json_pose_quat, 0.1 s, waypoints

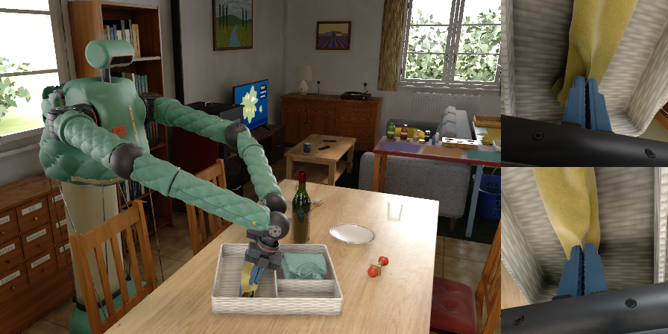R 979 -307 58, -29 -15 -95, 84 44 -33, 3. L 903 -165 57, -29 -15 -94, -84 -43 33, 2. Base. Camera 1540 -1344 811, -46 84 -30, 88 48 0
{"right": {"position": [0.979, -0.307, 0.058], "rotation": [0.087, -0.513, -0.843, 0.140], "gripper": 0.003}, "left": {"position": [0.903, -0.165, 0.057], "rotation": [0.143, 0.842, -0.513, -0.086], "gripper": 0.002}, "base": [0.000, 0.000, 0.000]}

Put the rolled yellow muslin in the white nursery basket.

{"right": {"position": [0.989, -0.302, 0.051], "rotation": [0.075, -0.514, -0.845, 0.122], "gripper": 0.005}, "left": {"position": [0.914, -0.160, 0.051], "rotation": [0.137, 0.842, -0.514, -0.085], "gripper": 0.005}}
